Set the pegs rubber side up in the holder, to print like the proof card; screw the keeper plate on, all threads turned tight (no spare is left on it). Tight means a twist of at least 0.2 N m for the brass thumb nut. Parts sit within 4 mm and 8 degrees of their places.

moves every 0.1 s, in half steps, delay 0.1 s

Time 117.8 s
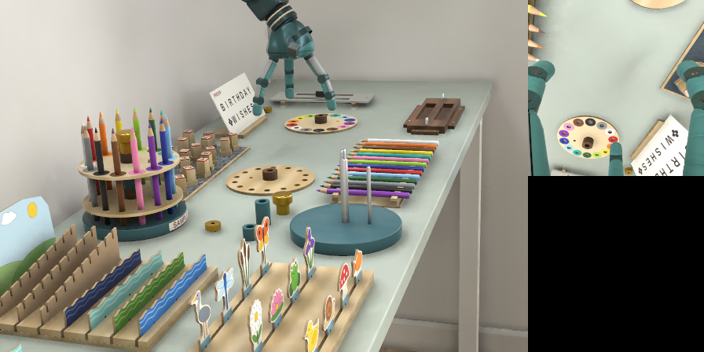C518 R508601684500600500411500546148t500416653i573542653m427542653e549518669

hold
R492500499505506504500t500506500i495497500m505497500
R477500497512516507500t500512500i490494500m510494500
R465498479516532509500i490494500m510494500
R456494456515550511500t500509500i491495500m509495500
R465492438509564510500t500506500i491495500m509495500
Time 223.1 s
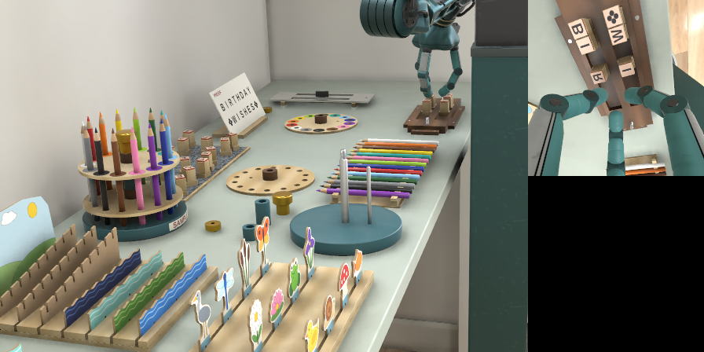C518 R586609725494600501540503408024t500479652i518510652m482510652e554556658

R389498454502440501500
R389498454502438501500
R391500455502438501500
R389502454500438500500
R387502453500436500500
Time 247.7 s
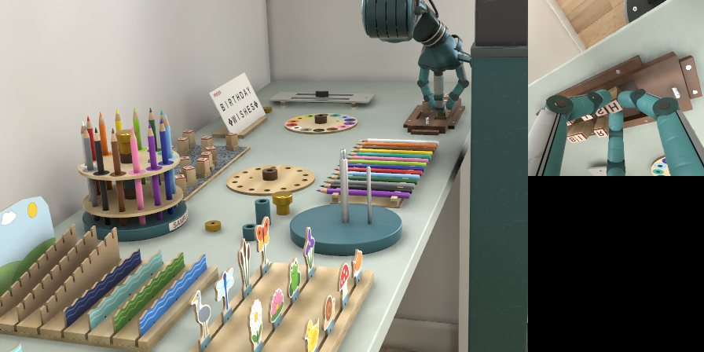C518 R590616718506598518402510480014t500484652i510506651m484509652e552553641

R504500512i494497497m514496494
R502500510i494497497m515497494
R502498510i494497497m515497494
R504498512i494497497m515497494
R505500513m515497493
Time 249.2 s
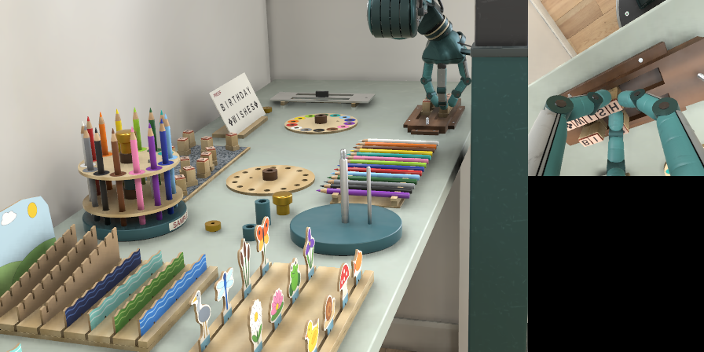C518 R593617726502600506402503480014t500484652i510506652m484509652e556556656

Rm514497494
Rm514497494
Rt500509496m513496494
Rt500504499i497499499m506499498
Rt500499500i501500500m499500500
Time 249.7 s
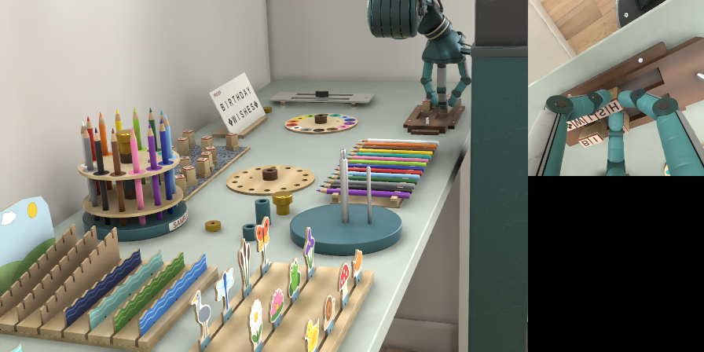C518 R593616726502600505402503480014t500484652i510506652m484509652e556556657

Rt500499500
Rt500498500i502501500m499501500
Rt500498500i502501500m498501500
Rt500498500i502501500
R500500500m498501500
Ri501501500
hold
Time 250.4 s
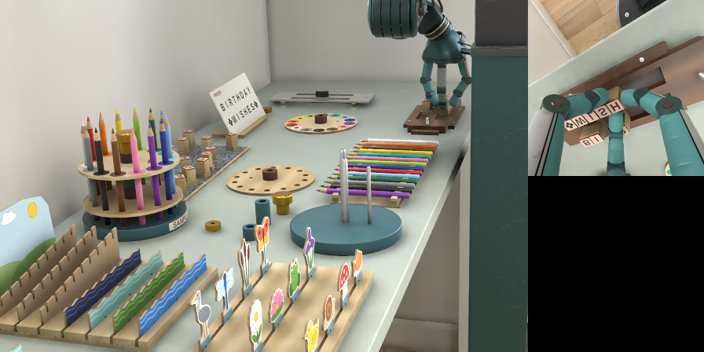C518 R593616727502600505402503480021t500481652i513508652m482511652e556556657

hold
R500494500
R500482500
R500472500i503502500m501500500
R498464499t500499500m501499500
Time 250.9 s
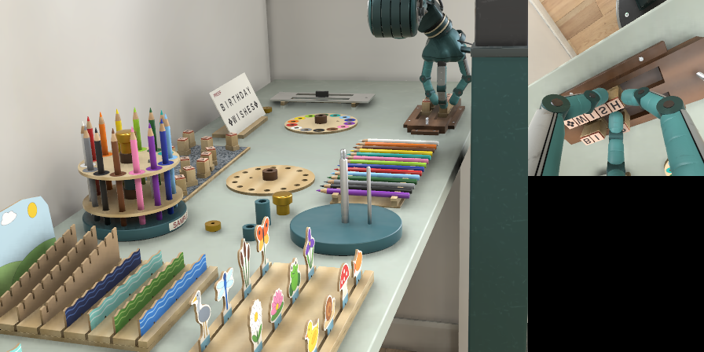C518 R593615727502600505402503480022t500480652i514508652m481511652e556556657

R489470495500496500500i503502500
R473482491500492500500i502501500
R451494482500486500500t500499500
R430496475499480502500
R407498468497472501500
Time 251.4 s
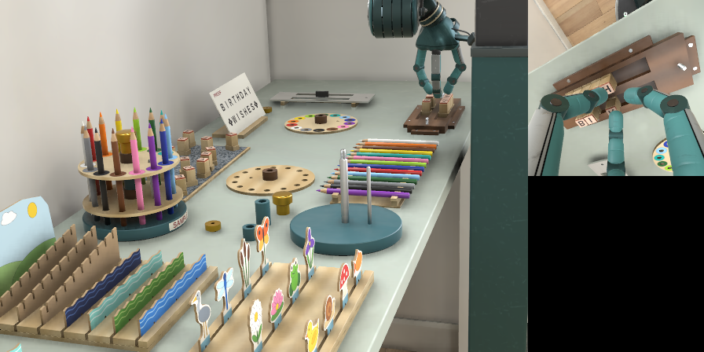C518 R588609725502600505403503474025t500479652i518510652m482511652e556555653

R394498464498468499500
R385498459500466500500
R382498460499466502500
R382500460497464501500
R384502460497464501500
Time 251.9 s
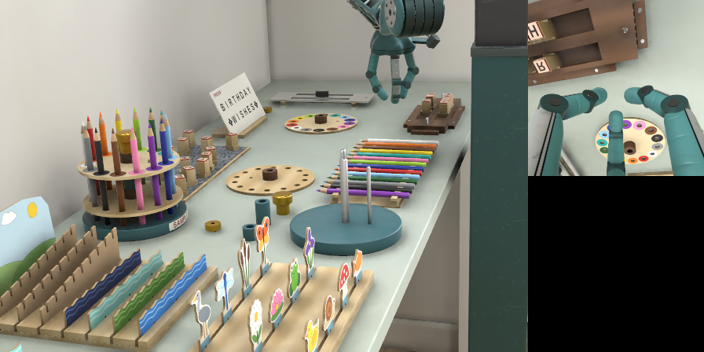C518 R560608715502600505414504449025t500479652i518510652m482511652e565553641

R382502460497466503500
R382502462497466503500
R380502461497466501500
R381504459497464501500
R381504459497464501500
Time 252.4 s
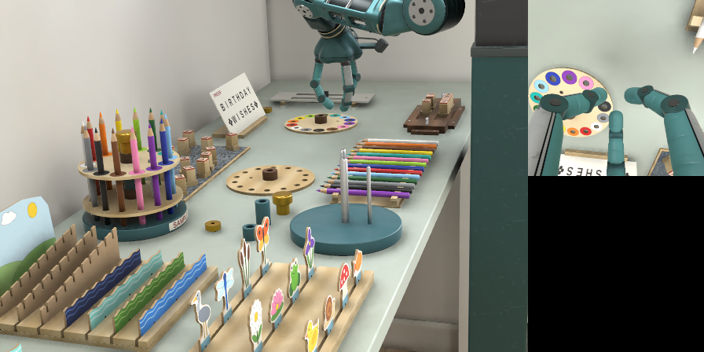C518 R531608705501600504434503425025t500479652i518510652m482511652e573554652

R381504459497466501500
R380502461497466501500
R380504461497466501500
R382504460497466501500
R382504460497466501500
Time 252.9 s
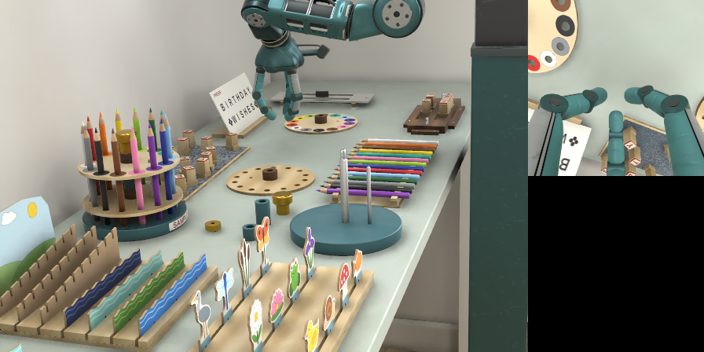C518 R500609694501600503461503408025t500479652i518510652m482511652e557556662

R390504463497466501500
R398506464497468501500
R415506471497474501500
R428506474497480501500
R449504483497484501500
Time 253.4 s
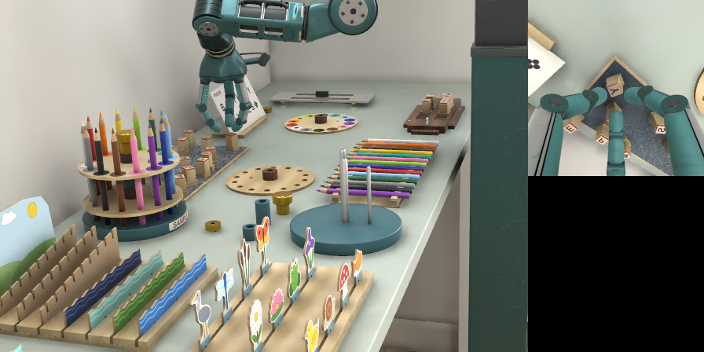C518 R472611684500600501488501401025t500479652i518510652m482511652e536553663

R464504487499488502500
R481504494
R493502497
hold
hold
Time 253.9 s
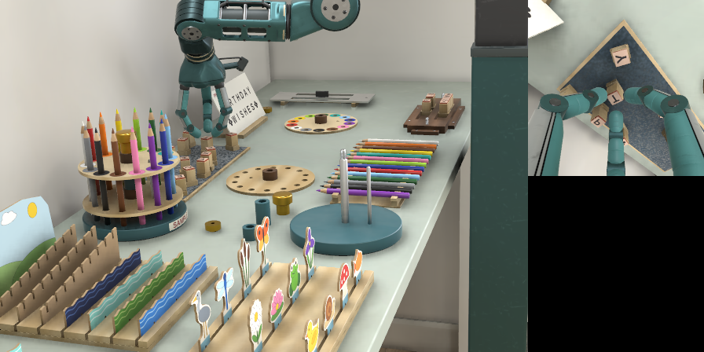C518 R464612681500600500497500400025t500479652i518510652m482511652e529551662

R497510501t500499500i502501500m499501500
R497520503498498499500
R497520501
R499516502
R500510500
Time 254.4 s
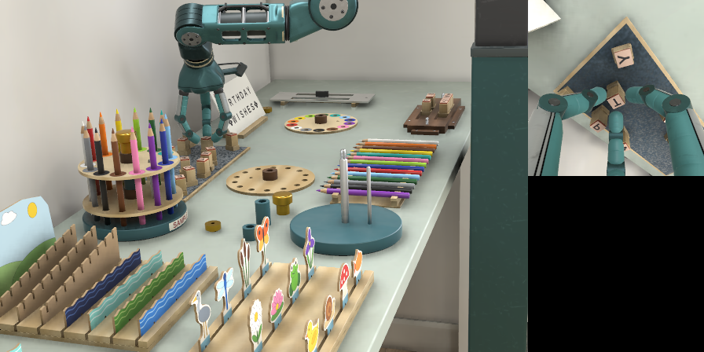C518 R463615682500600500498500400028t500478652i519511652m481511652e529551663

hold
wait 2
Rt500504500i496498500m504498500
hold
Rt500504500m504498500
Rt500504500i496498500m504497500
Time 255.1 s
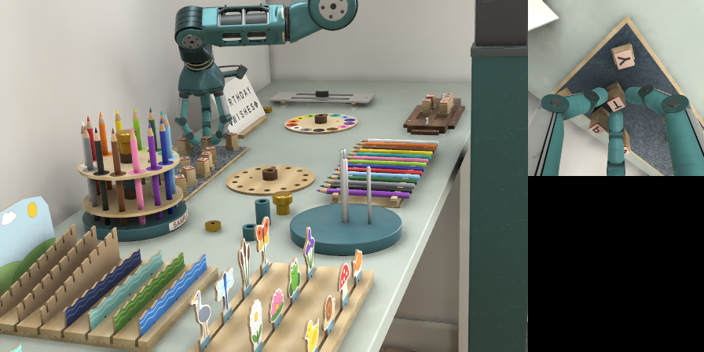C518 R463616682500600500498500400023t500481652i517510652m483510653e528551663

Rt500499500i496498500m501500500
Rt500499500i496498500
Rt500503499i498499499m504498498
R500500500t500508497i495497497m509495496
Rt500509497i495497497m509494496
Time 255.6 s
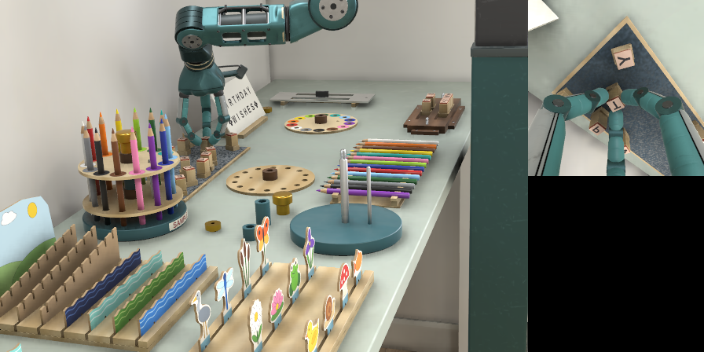C518 R463616682500600500498500400019t500481653i514508652m484509653e528551663

Ri495497497
Rm508495496
Rm508494496
Rm508494496
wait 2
R500484500m508494496
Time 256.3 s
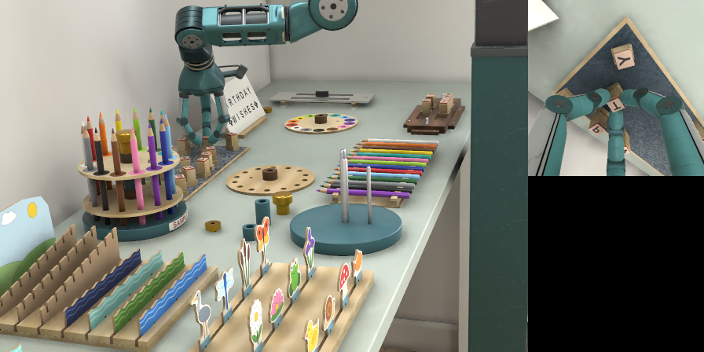C518 R463616682500600500498500400017t500483653i513508652m485509653e529551663

R500468500m508494496
R500452500m508494496
R502448501m508493496
R515462506500506500500i496497498m508493496
R533482514501512498500i496497498m507493496
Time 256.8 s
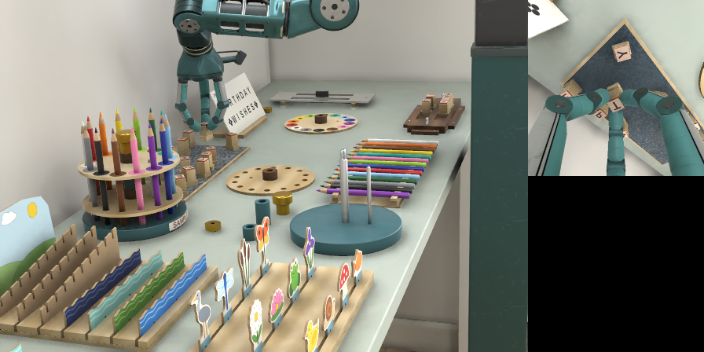C518 R463608682500600500498500400017t500483653i513508652m485509653e529551663

R558494522501520498500i496497498m507493496
R578496530503526499500i496497498m507493496
R599498537503532497500i496497498m507493496
R612498542502536496500i496497498m508492496
R620498546502540496500t500509496i495496497m509492495
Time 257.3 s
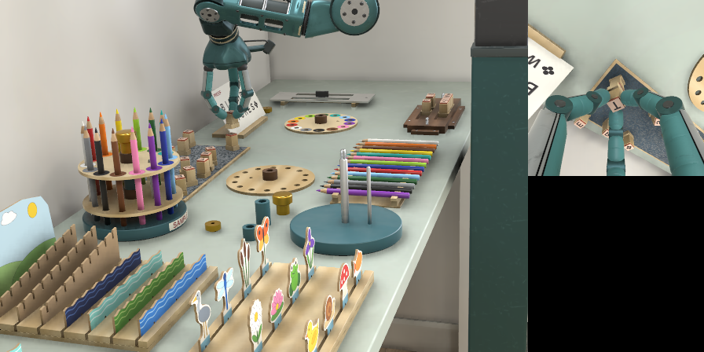C518 R477605687500600501482501402017t500483653i513508652m485509653e541554664

R620498546502540496500i493495496m510491494
R620498544502540494500t500510495i493495496m510491493
R620500544502540494500i493495496m510490493
R618500545503540497500i494495497m510491494
R618500545503538497500i494495497m510491494
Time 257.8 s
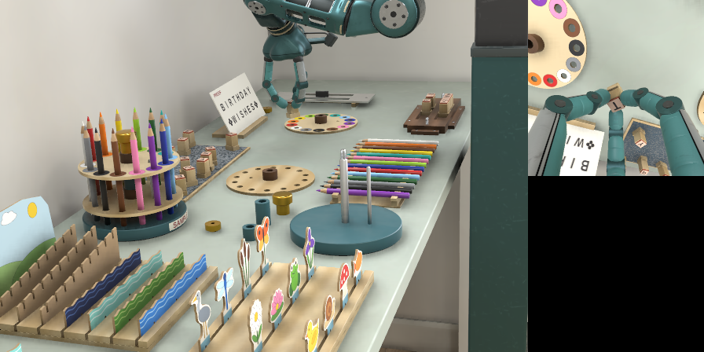C518 R511604700504600501446503416016t500483652i513507651m485509652e560556661

R620500546504538495500i494495497m510490494
R620502546502540494500i494495497m510490494
R617502547502540494500i494495497m510490494
R619502547504540495500i494495497m510490494
R619502547504538495500i494495497m510490494
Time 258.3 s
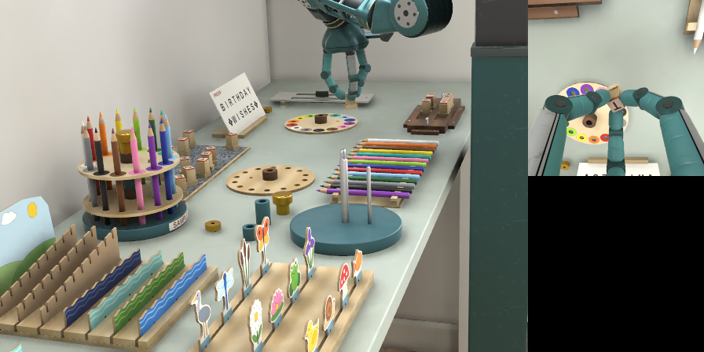C518 R542604711507600500420505441016t500483652i513507652m485509652e567555651

R617504547502538494500i494495497m510490494
R608504543502536494500i494495497m510490494
R594504539504530495500i494495497m510490494
R576504532503524497500i494495497m509490494
R559504525502518496500i494496497m509490494
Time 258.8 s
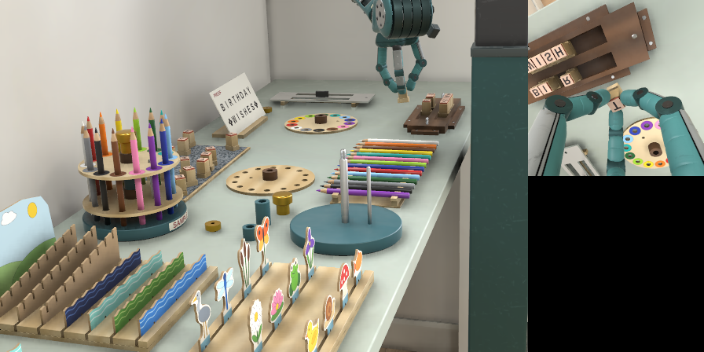C518 R569605721509600499406508468016t500483652i513507652m485509652e559555652

R542504520502514496500i495496497m509490494
R525506513t499508497i497497498m508491496
R512518507501504498500t499507497i498498499m506492496
R503530503i498498499m507492496
R500532500t499508497i498498499m507492496
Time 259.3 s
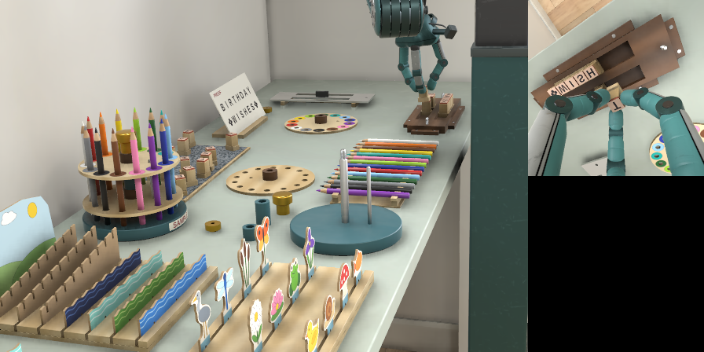C518 R581607726510599499402510481017t500483652i513508652m485509653e558556657

R498526499i498497499m507492496
R498516499t499508496i498497498m507492495
R500506500i498497498m507492495
Ri498497498m507492495
Ri498497499m507492496
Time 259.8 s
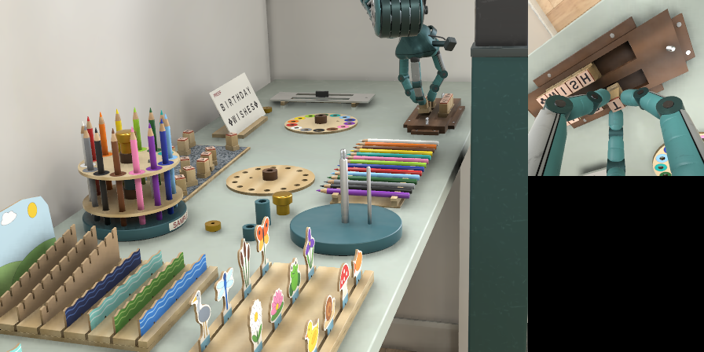C518 R581613726511599499402510481017t500483652i513508652m485509652e558556657

Ri498497499m507492496
R500500504500498500500i498497499m507492496
R503502508498494499500i498497499m507492496
R504504510i498497499m507492496
R501506507i498497499m507492496
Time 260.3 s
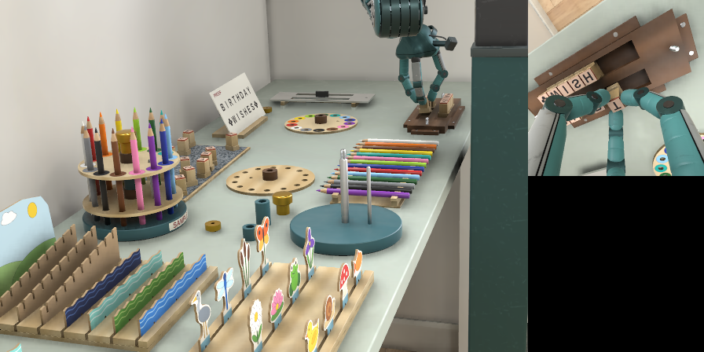C518 R581613727511599499403510479017t500483652i514508652m485509652e558556658

R498506504i498497499m507492496
R497504501i498497499m507492496
R496502500i498497499m507492496
R495500502i498497499m507492496
R498502499505500504500t499507497i498497499m507492496
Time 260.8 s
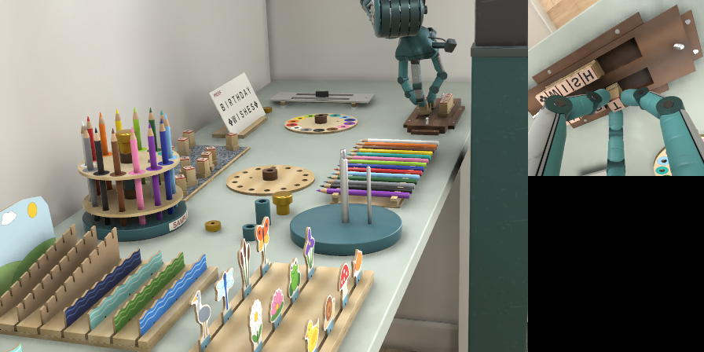C518 R581614728511599499403510478017t500483652i514508652m485509652e558556659

R502506496514500508500i498497498m508492495
R505508493520498508500i498497498m508492495
R507506494526498506500i498497499m508492496
R507504499520500504500i498497499m507492496
R507502505t499508497i498497499m507492496
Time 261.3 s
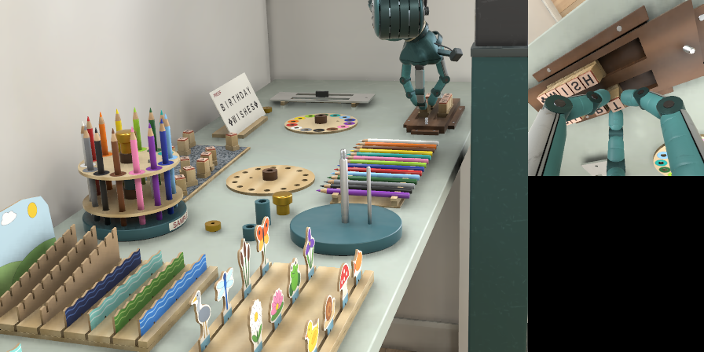C518 R582616727505599514403508479017t500483652i514508652m485509652e557555651

R506500511i498497499m507492496
R505500513i498497499m508492496
R505500513i498497499m508492496
R504500512i498497498m508492495
R504500510t499508496i498497498m508492495
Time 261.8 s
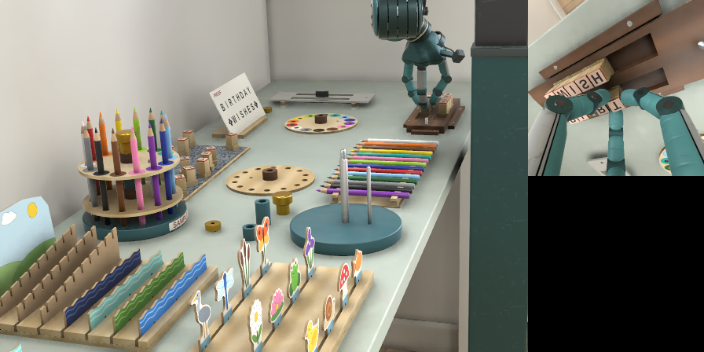C518 R583616730505599516403508479017t500483652i514508652m485509653e557555651

R504500510t499508496i498497498m508492495
R504500510i498497499m507492495
R504500512t499507497i498497500m507492496
R504500512497500501500i498497499m507492495
R504502512490500504500i498497499m508492496
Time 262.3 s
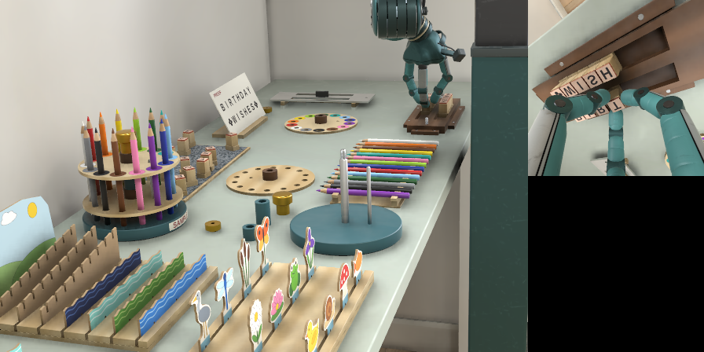C518 R584616733505599515403508479017t500483652i514508652m485509652e557556655

R504502512480500507500t499508497i498497499m508492496
R504502512478500506500i498497499m507492496
R503502508487500505500i498497499m507492496
R502500505i497496498m508491495
R501500503500500500500t499508496i496496497m509491494
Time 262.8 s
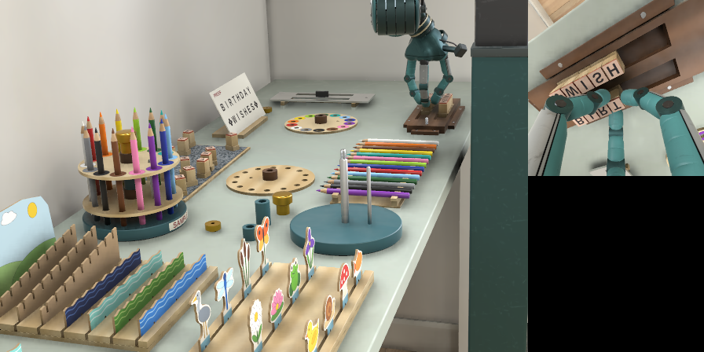C518 R585616735500600502402501479017t500483652i513508652m485509653e558556664

Rt499509496i495495497m510490494
Rt500507497i496496498m507493496
Rt500502499i499499500m502498499
Rt500499500i501501500m499500500
Rt500498500i502501500m499501500
Rt500498500i502501500m498501500
Rt500498500i503501500m498501500
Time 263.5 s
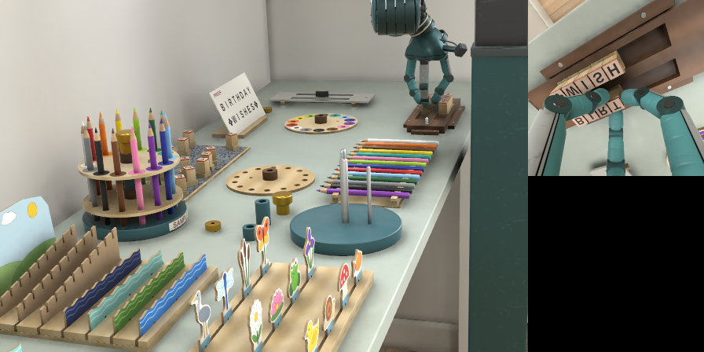C518 R585616735500600502402501479019t500482653i514508652m484509653e558556665

Rt500498500m498501500
hold
R500498500
R500490500
R500478500i501501500
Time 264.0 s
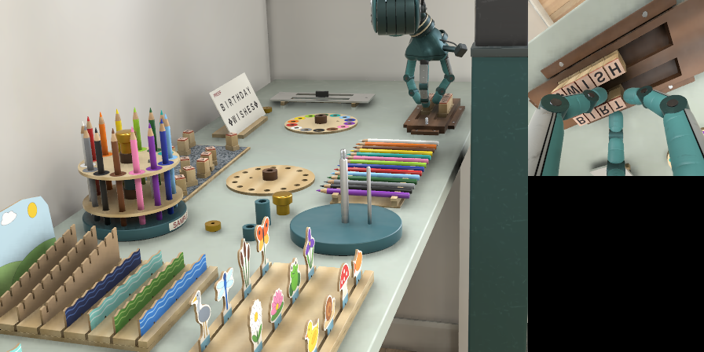C518 R585616735501600502402501479025t500479653i517510652m482511653e558556665

R500468500
R496466498500498500500
R483476493500494500500
R466488484500488500500
R445494475498482499500
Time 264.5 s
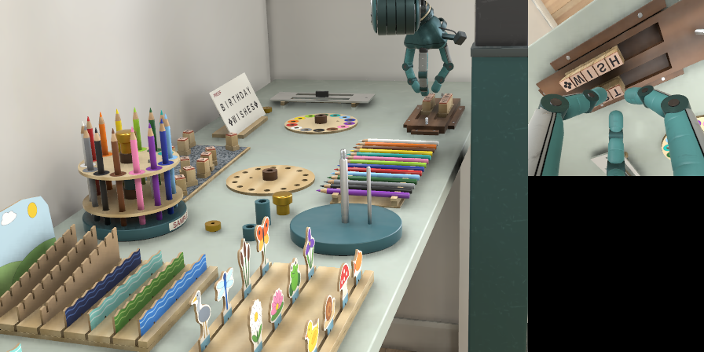C518 R583609735501600503403501477026t500479653i518510652m481511653e558556664

R425496467498476499500
R406496461500468500500
R393496455499464502500
R389498454499462502500
R388498451499462502500
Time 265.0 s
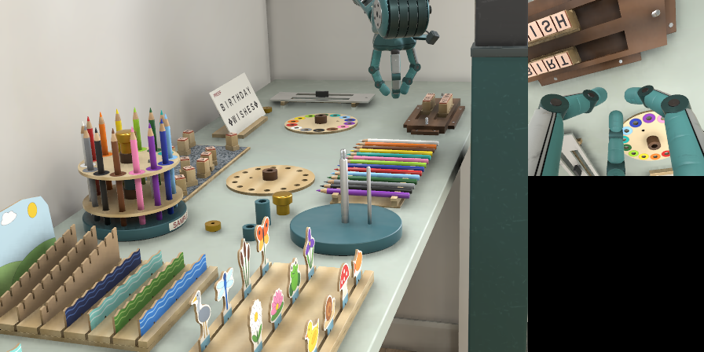C518 R563608726501600502411502455026t500479653i518510652m481511653e560555652

R388500451499462502500
R387500453497462501500
R387500455497464501500
R385500454497464501500
R386502452499462502500
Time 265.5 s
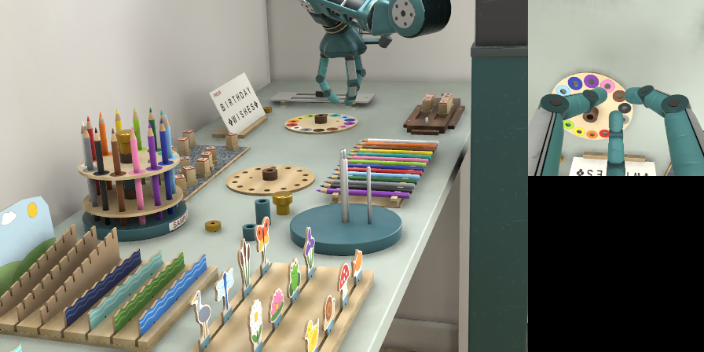C518 R537608715501600502429502430026t500479653i518510652m481511653e567555652

R386502452499462502500
R387502453497462501500
R386502452497462503500
R386502452497462501500
R387504453497462501500
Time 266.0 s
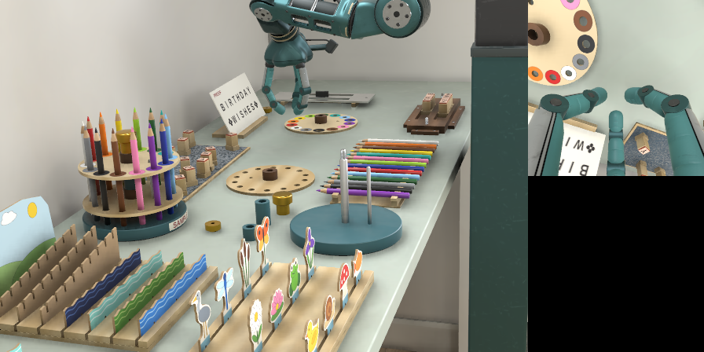C518 R505608701501600502459502409026t500479653i518510652m481511653e559556661

R387504453497462501500
R386504452497462501500
R387506453497464501500
R392508462499466502500
R404510492499476502500
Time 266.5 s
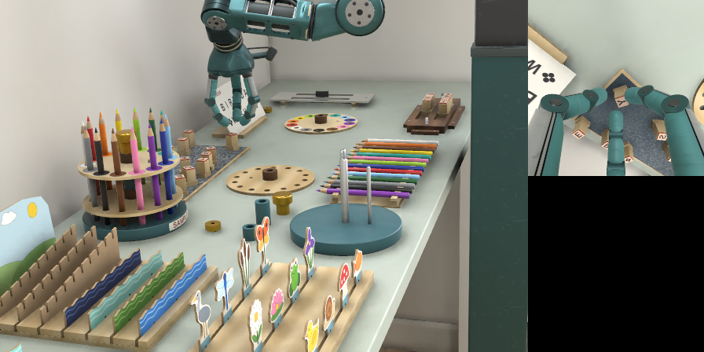C518 R476610689501600501492501400026t500479653i518510652m481511653e539554664

R420512525499488502500
R438510546
R451508545
R466506534
R477504523500500500500
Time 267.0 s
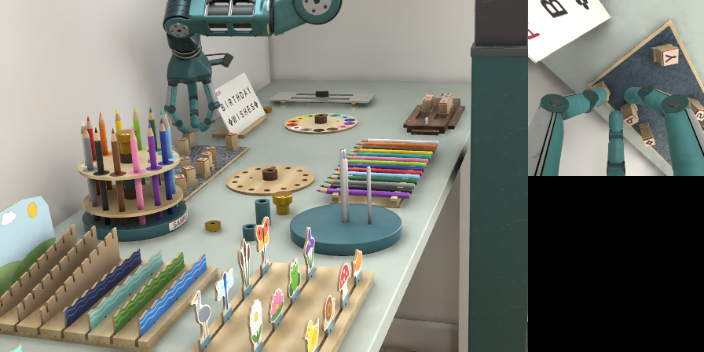C518 R456612693501600500504500400026t500479653i518510652m481511653e521548667

hold
hold
hold
R500500500i501500501
R500508500t500499500i501501501m499500500
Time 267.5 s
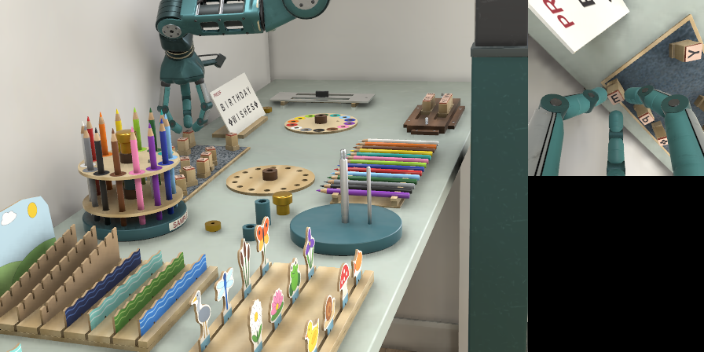C518 R453613696501600500504500400026t500479653i518510652m481511653e518546668

R500516500501498503500
R500516500
R502514501
hold
hold
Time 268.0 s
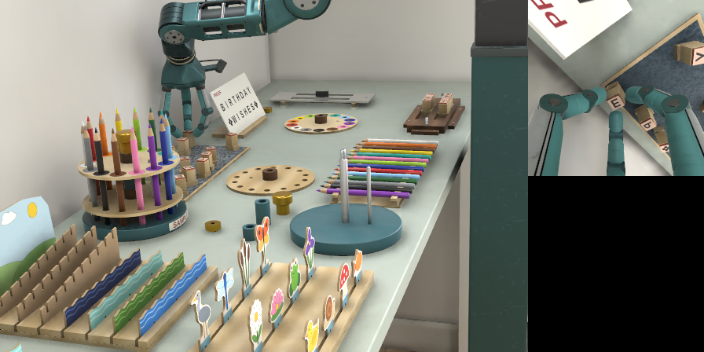C518 R453616696500600500505501400027t500478653i519511653m481511653e518546668

hold
Rt500505500i495497500m505497500
hold
Rt500505500i495497500m505497500
Rt500501499i494497499m502499499
Rt500500499i494497499
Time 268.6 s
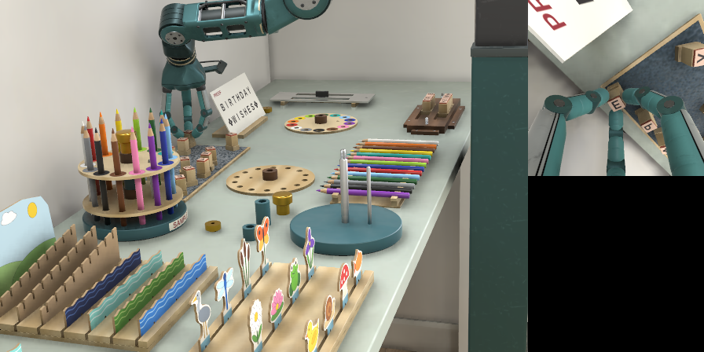C518 R453616696499600501505501400020t500482653i515509653m484509653e518546668

Rt500504498i495497497m506496497
Rt500508497i493496496m510494495
Rt500509497i495497496
Ri496497497
Rm509494496
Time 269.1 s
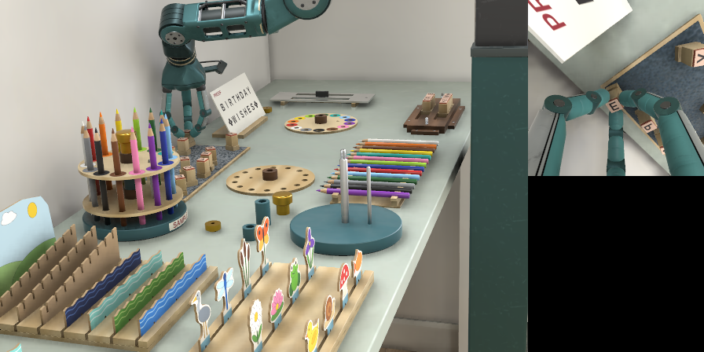C518 R453616696500600501505501400015t500483652i511507652m485509653e518546668

Rt500507497m509494496
Rm509493495
Rm509493495
R500492500m509493495
R500478500m508493495
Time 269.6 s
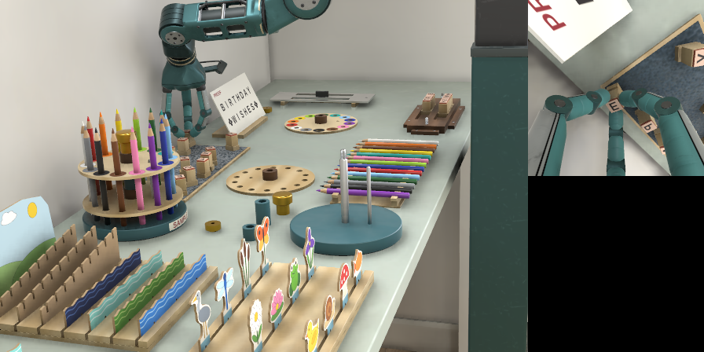C518 R453616696500600501505501400015t500483652i511507651m485509653e518546668

R500462500i496497498m508493495
R501448498m508493495
R506452492m508493495
R517472481i496498498m508493496
R531490463m508492496
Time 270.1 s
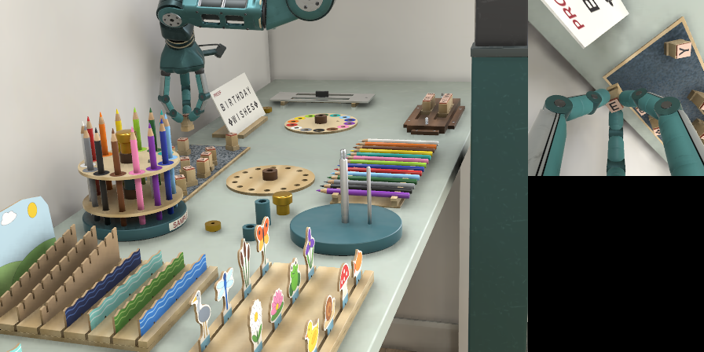C518 R453607696499600501505501400015t500483652i511507651m485509652e520547668

R547492444m508492496
R561490458498506499500i497498499m508492496
R570492499494514500500t500508497i496497498m509491495
R585496531490522498500t500509496i494496497m510490494
R607498540486528492500i496497498m509491495
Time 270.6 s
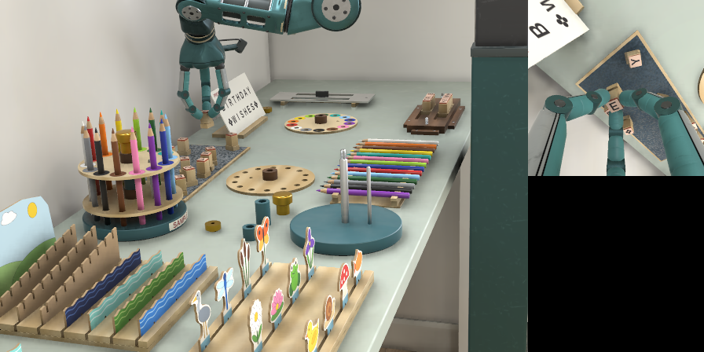C518 R466604688499600499500499400015t500483652i512507652m485509653e532552664

R622498536486528492500t500508497i497498499m508492495
R624500530487526495500t499508496i496497498m509491494
R627500529491526496500t499509496m510490494
R627500529493528497500t499510495i494496496m511489493
R626500531496530500500m511490494
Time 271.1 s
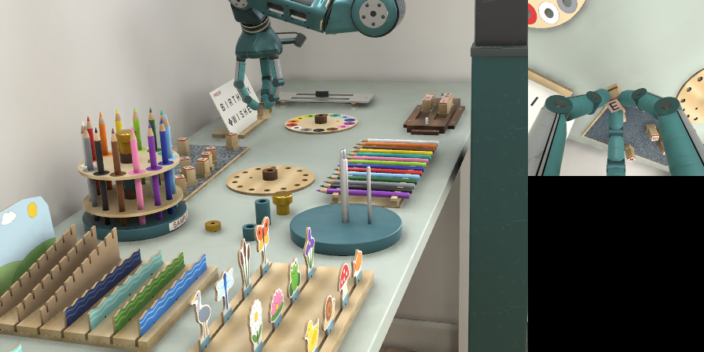C518 R497603697502599488476488404015t500483652i512507652m485508653e552556664

R625502533497532501500t499510496i494496497m511490494
R624502534498538499500i495496497m511489493
R622504534500544500500m511489493
R624504534503548499500m511489493
R625504533503552497500m511489493
